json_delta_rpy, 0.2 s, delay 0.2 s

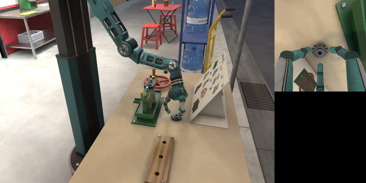R 564 38 45, 0 0 -100, -79 61 0, 60, tips 0 -38 152, 33 19 153, -33 19 153. Base. Camera 948 -863 719, -50 71 -49, 82 57 -2

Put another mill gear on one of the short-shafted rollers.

{"arm": {"position": {"x": 1.6, "y": 1.3, "z": -15.4}, "rotation": {"roll": 0.2, "pitch": -0.2, "yaw": 0.0}}}
